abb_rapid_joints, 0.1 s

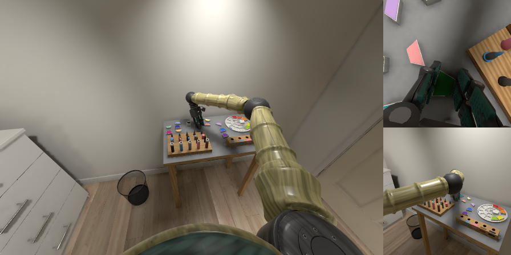R joints 91 43 74 64 -84 -100 -6, 847 -457 34, -35 -16 -92, -44 90 1, 34. Torso joints 604. Camera 128 -38 665, 71 -34 -62, -43 -90 0
MoveAbsJ [91.4,42.8,74.1,64.2,-84.0,-99.6,-5.6], vmax, fine, tool0;
g_MoveTo 34.1;
Set_torso [604.0];

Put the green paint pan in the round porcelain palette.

MoveAbsJ [91.4,42.9,74.3,64.3,-84.1,-99.9,-5.6], vmax, fine, tool0;
g_MoveTo 25.8;
Set_torso [601.9];
